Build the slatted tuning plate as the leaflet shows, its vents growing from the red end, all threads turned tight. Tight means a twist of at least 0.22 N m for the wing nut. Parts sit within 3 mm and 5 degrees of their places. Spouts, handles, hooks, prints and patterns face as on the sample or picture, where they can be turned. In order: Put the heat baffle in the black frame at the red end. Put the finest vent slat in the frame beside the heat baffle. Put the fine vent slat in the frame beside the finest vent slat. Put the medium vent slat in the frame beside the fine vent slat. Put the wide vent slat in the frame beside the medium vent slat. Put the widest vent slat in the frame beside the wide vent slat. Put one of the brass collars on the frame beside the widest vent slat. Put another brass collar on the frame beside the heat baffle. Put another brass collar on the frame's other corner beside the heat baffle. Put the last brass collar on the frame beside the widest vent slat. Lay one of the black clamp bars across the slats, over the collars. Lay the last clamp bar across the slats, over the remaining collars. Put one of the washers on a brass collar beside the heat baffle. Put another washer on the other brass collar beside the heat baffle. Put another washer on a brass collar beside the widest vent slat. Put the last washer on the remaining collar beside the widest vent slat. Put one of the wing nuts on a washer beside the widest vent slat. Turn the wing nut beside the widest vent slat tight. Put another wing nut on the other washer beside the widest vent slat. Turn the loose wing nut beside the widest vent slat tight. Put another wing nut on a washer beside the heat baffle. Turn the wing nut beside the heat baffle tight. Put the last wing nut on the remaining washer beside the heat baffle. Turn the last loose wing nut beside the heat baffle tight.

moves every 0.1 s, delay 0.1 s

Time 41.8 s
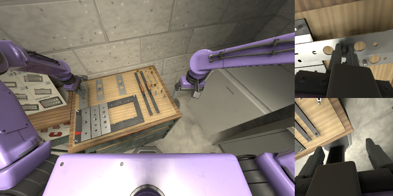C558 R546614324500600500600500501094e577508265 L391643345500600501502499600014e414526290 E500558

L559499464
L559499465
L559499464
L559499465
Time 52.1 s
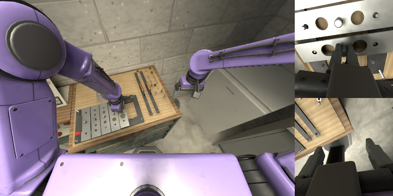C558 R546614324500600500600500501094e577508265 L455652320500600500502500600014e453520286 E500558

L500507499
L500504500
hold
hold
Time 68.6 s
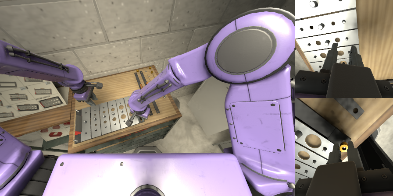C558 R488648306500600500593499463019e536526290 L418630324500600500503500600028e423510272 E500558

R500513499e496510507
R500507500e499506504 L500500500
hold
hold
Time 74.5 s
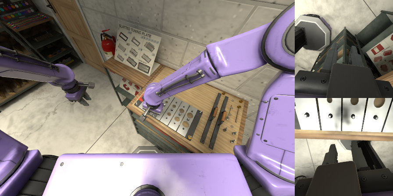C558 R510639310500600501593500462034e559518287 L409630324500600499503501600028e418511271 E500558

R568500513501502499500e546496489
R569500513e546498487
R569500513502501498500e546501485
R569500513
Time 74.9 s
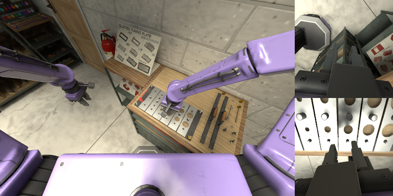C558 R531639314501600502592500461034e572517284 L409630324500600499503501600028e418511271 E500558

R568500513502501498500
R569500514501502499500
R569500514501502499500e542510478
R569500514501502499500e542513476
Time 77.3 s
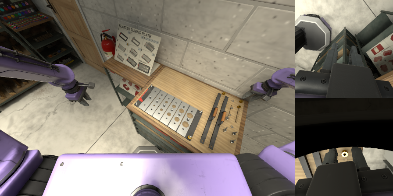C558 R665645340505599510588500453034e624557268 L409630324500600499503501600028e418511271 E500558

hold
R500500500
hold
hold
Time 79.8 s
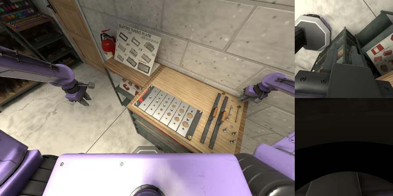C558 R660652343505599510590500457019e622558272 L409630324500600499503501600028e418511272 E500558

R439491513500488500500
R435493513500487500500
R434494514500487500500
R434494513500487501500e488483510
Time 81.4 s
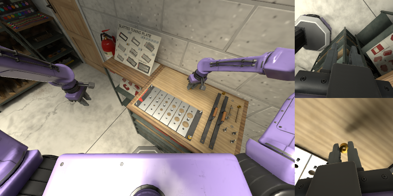C558 R568642363499599510598500519019e594539294 L409630324500600499503501600028e418511271 E500558

R434494513500487501500e469504520
R435493514501487500500e468506520
R435494513501487500500
R435494514501487500500
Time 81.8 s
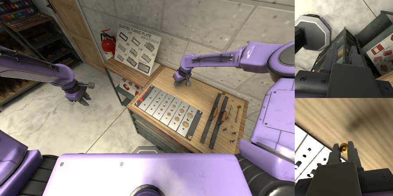C558 R544640367497599510594499534019e582541301 L409630324500600499503501600028e418511271 E500558

R434494514500487501500
R434493514500487501500
R436494513500487501500
R443496512501488500500e463518512
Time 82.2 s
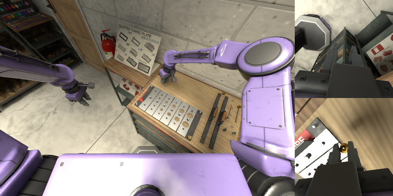C558 R521638372495599509587500549019e568545307 L409630324500600499503501600028e418511271 E500558

R452498510501490500500
R466503507501493500500
R479507504500496501500
R490507502
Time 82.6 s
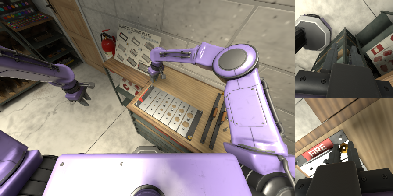C558 R507639375494599509582500557019e558551309 L409630324500600499503501600028e419511271 E500558

hold
hold
hold
R501507499500500499500
R500513499
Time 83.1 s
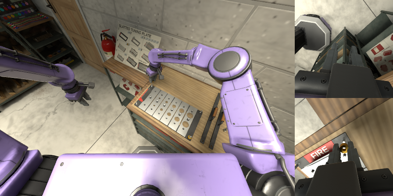C558 R506640375493599509582501558019e557552310 L409630324500600499503501600028e418511271 E500558

R500517498
R500515499
R500512499501500500500
R500509500
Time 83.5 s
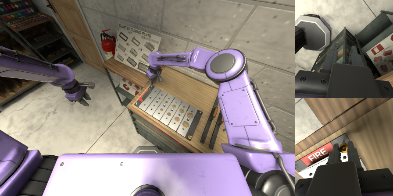C558 R506645375494599509582500558019e556554310 L409630324500600499503501600028e418511271 E500558

R500508500
R500509500
R500514500
R501517500
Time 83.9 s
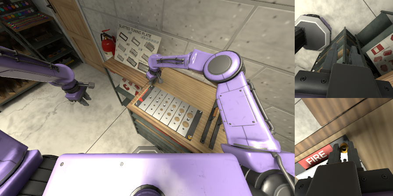C558 R506649375494599509582499558019e555556311 L409630324500600499503501600028e418511271 E500558

R501517500
R500513500
R500507500
R500503499
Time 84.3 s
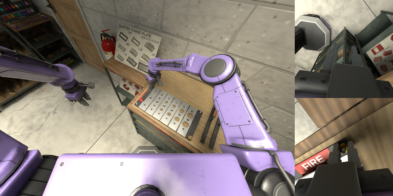C558 R506654375494599509582500558019e554559311 L409630324500600499503501600028e418511271 E500558

hold
hold
hold
R501500500500500500510
R501500500500500500509
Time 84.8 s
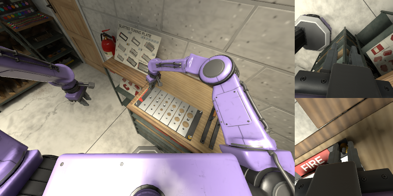C558 R506654375494599509582499558029e554559312 L409630324500600499503501600028e418511271 E500558

hold
hold
R500495500
R500488500
R506478499500502500506e510486497
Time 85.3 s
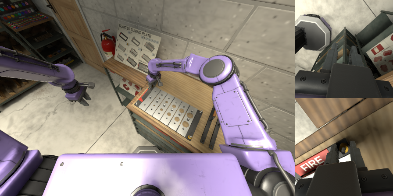C558 R506654375494599509582499558028e555558311 L409630324500600499503501600028e418511271 E500558

R516469497500504500500
R532468496500509500500
R548475494500513500500
R561486493499516500500
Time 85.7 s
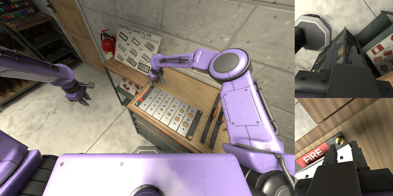C558 R511645374495599510584499554034e560552310 L409630324500600499503501600028e418511271 E500558

R567494492499518501500e543480486
R569499492500518501500e542484485
R569500491500518500500e540487484
R568500491500518500500e536489483
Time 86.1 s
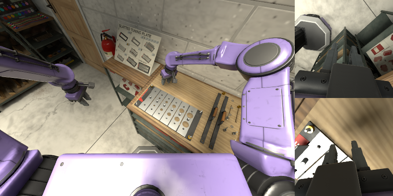C558 R536642371496599511594500533034e577542303 L409630324500600499503501600028e418511271 E500558

R567500492500519500500e534492483
R567500492500519500500e532494482
R568500492500518499500e530495482
R568500492500518499500e529497482
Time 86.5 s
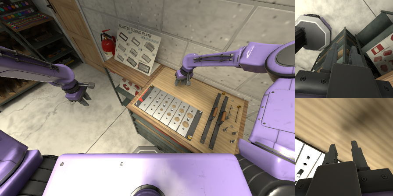C558 R560641369498599512599501511034e590540297 L409630324500600499503501600028e418511271 E500558

R568500491500518499500
R568500491500519500500
R568500491500518500500
R568500492500518500500e524505483
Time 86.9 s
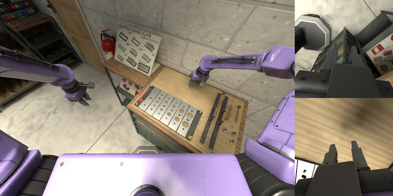C558 R584642366501599512599500488034e599540290 L409630324500600499503501600028e418511271 E500558

R567500492500518500500e523507484
R567500492500518499500e522509485
R568500491500518499500
R568500491500518499500
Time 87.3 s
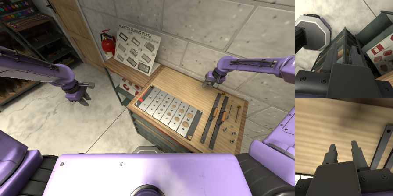C558 R605642363503599512595501469034e606542286 L409630324500600499503501600028e418511271 E500558

R568500491500519500500
R564501492500518500500
R557503492500516499500
R544506495501512499500
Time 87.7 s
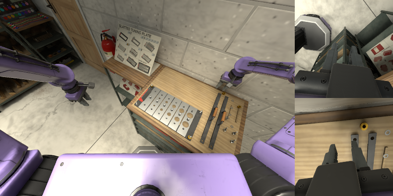C558 R632642360506599511584501446034e612547282 L409630324500600499503501600028e418511272 E500558

R528510496501508499500
R514510499
hold
R501502500
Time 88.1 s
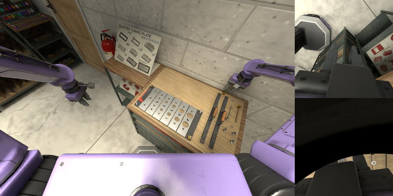C558 R642645359508599511579501439034e613551283 L409630324500600499503501600028e418511271 E500558

hold
hold
R500507501e501506502
R501516501499500500500e501513506
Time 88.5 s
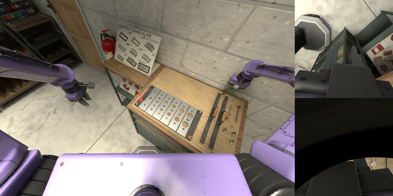C558 R642646359508599511579501439034e613551283 L409630324500600499503501600028e418511272 E500558

R502524502
R502526502
R501521503
R501515502
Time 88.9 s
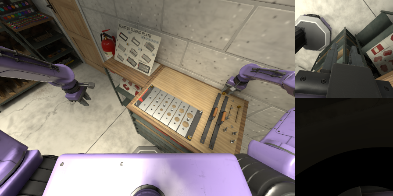C558 R642654359508599510579500439034e613557286 L409630324500600499503501600028e418511271 E500558

R500508501
hold
hold
R500500500500500500478
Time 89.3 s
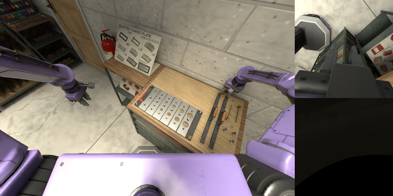C558 R643656360508599510579500439034e613558287 L409630324500600499503501600028e418511271 E500558

hold
hold
hold
R500498500
R500490500500500499491
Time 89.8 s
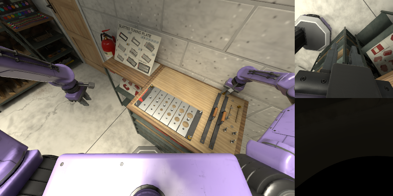C558 R643656360508599510579500439019e613558287 L409630324500600499503501600028e418511271 E500558

R497482499
R483478497500496500500
R465480495500492500500
R447485493500488500500e496471489
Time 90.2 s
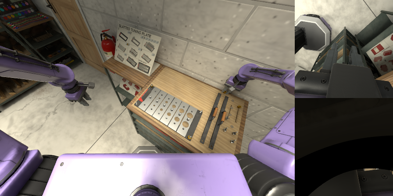C558 R640651359508599511580500441019e613554285 L409630324500600499503501600028e418511271 E500558

R437490492500486500500
R432494490499485501500
R431495490499485501500
R432495490499485501500e483477502
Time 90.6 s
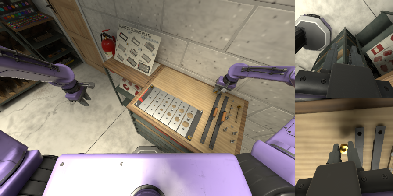C558 R615647356506599512590500457019e608541283 L409630324500600499503501600028e418511271 E500558

R432495490500485500500e482479503
R431495490500485500500e481482505
R431495490500485500500
R431495490500484501500
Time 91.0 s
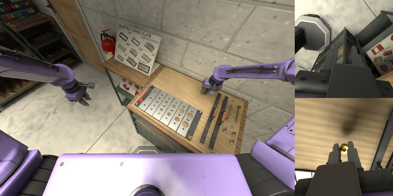C558 R591645352504599513597499474019e601534285 L409630324500600499503501600028e418511271 E500558

R431494490500484501500
R431494491500485501500e473488510
R431494491500485500500e472490511
R431495490499485500500
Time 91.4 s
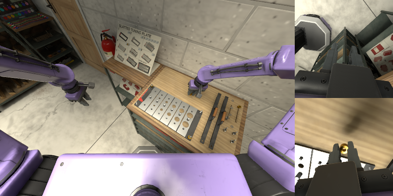C558 R566643349502599513600499493019e591529288 L409630324500600499503501600028e418511271 E500558

R431495490500485501500
R431495490500485501500
R432495490500484501500e469497511
R432494490500484500500e469500511
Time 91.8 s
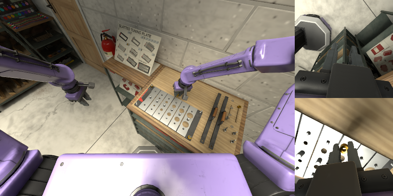C558 R542642345499599513599499512019e579527292 L409630324500600499503501600028e418511271 E500558

R432494490500484501500
R431494491500485501500
R431495490500485501500
R431495490500485500500
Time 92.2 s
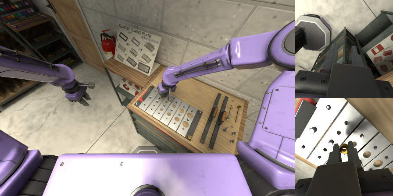C558 R517640342497599513595499531019e566527296 L409630324500600499503501600028e418511271 E500558

R432495490500485500500e465509509
R432494490500485500500e466512509
R433494491500485501500
R439495491500486501500
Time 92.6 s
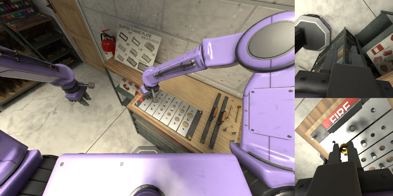C558 R493638338495599512588499548019e553531299 L409630324500600499503501600028e418511271 E500558

R448498492500488501500
R464503494500492501500
R479508497
R492508499500498501500
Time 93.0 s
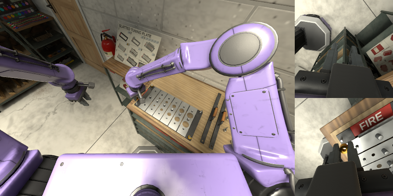C558 R479638336493599511582500557019e544535300 L409630324500600499503501600028e419511271 E500558

hold
R501501501
hold
hold
